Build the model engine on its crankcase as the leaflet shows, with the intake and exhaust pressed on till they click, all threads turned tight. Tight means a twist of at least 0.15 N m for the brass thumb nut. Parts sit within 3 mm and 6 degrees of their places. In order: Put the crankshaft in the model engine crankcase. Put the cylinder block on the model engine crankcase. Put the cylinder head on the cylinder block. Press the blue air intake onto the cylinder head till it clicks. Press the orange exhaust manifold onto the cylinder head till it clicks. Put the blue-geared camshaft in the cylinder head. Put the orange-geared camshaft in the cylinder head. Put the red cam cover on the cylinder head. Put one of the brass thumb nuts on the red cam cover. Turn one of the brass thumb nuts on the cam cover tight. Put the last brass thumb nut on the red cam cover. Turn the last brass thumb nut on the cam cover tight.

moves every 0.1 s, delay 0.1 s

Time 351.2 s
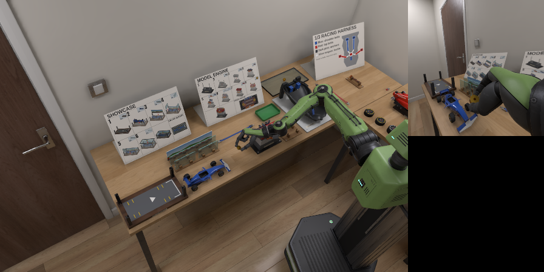C550 R549824501443570457420463547010t515529625i515563626m507545564r490542557e655780550

R500494500e500493500
R501490500e501490500
R501485500e501487500
R500482499e500483500
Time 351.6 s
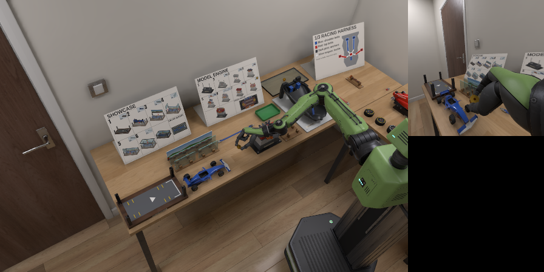C550 R549821501443570457420463547010t515529625i515563626m507545564r490542557e655777550

R500479500e498477500
R500475500e498473500
R501473500e498472500
R502475500e499475500
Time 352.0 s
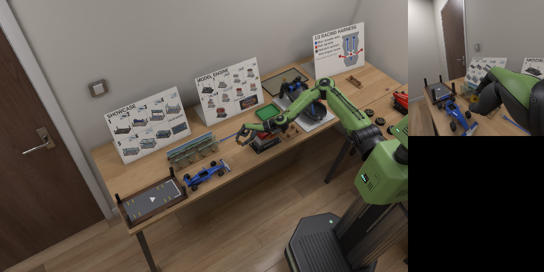C550 R548812501443570457420463547010t515529625i515563626m507545564r490542557e654767550

R502477500e500477500
R501477501e500477500
R501477501e500478500
R501477500e500479500
